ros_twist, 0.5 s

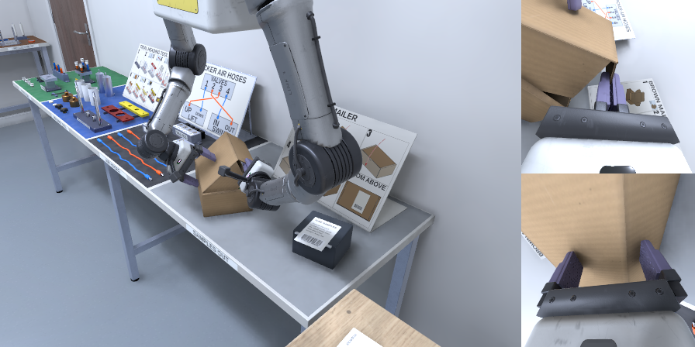R -16 -163 102, -76 28 -58, 55 -20 -81, 92. L -107 -31 150, -35 -94 0, -55 20 81, 2. Base. Camera 428 813 688, -49 -72 -49, -83 56 0

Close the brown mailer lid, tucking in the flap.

right_twist: {linear: {x: 0.000, y: 0.000, z: 0.000}, angular: {x: 0.00, y: 0.00, z: 0.00}}
right_gripper: {position: 0.092}
left_twist: {linear: {x: -0.014, y: 0.006, z: 0.032}, angular: {x: 0.25, y: 0.65, z: -0.01}}
left_gripper: {position: 0.000}
cmd_vel: {linear: {x: 0.000, y: 0.000}, angular: {z: 0.000}}
